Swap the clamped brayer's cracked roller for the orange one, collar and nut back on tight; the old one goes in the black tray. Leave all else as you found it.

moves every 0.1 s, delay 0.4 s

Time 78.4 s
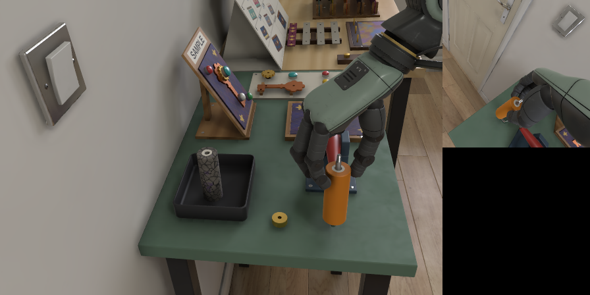C535 R534599368500600500402500482037t520528649i531584650m508584650r487551568e647559371

R500484500
R500473500r500500502
R501467503t500502500i500499500m500498500
R501477519t500506500i500496500m500495500
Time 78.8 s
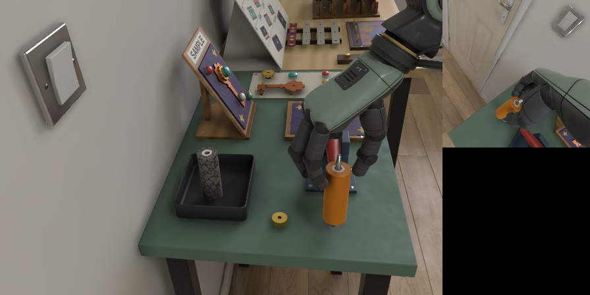C535 R534598368500600500402500482042t520526649i531586650m508587650r487549577e647558371

R502492535m500495500
R503506545500501499500t500505500i500496500m500495500
R503515549500503499500t500501500i499500500m500499500
R503519549500503500500t500505499i499498500m500497499r500500499
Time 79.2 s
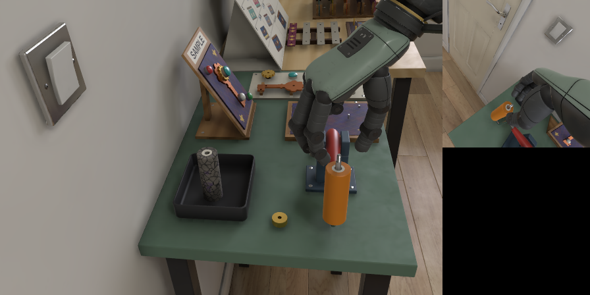C535 R534587371499600500402499482038t520528649i531585650m508585650r487549579e644558372

R504520548501502500500t500501500i500498500m500499500r500500501
R504520548501502500500t500503500i500499500m500498500r500499500
R503522547501503500500t500499500r500500501
R503528543501503500500i500499500
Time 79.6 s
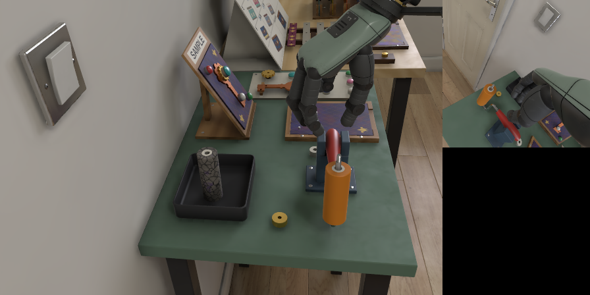C535 R535592392500600499401500485030t520532649i530582650m508581650r487549579e643557376

R503535536501503500500
R502540525m500501500
R501541514501502501500
R501533506
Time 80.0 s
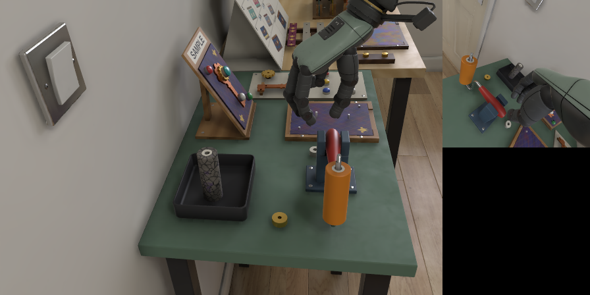C535 R536603413500600499401500489027t520534648i530581650m508579650r487548580e641556382

R500521500
R500509499
hold
R500500499500501500500
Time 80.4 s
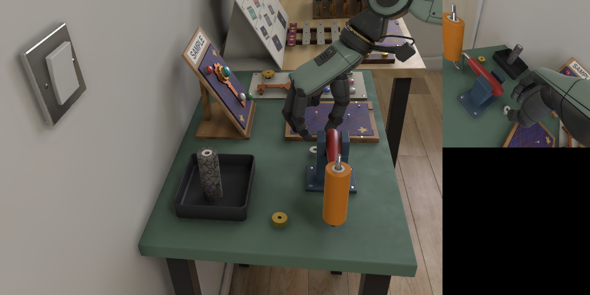C535 R537619421500600499400500491028t520533648i530579650m508580650r487549580e640556384

hold
hold
R500506500
R500511501
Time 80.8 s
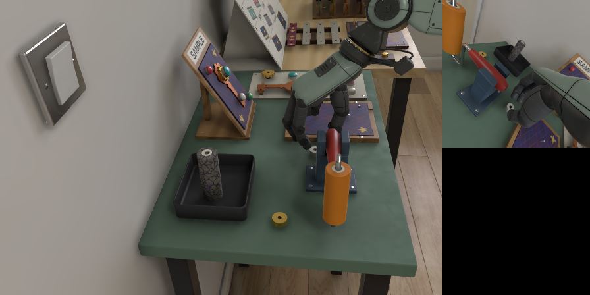C535 R537622421500600500400500492028t520533648i530579650m508580650r487549580e640556384

R499512501
R499511500t500501500i500499500m500499500
R500507500t500504500i500496500m500495500
R500503500t500508500i500492500m500492500
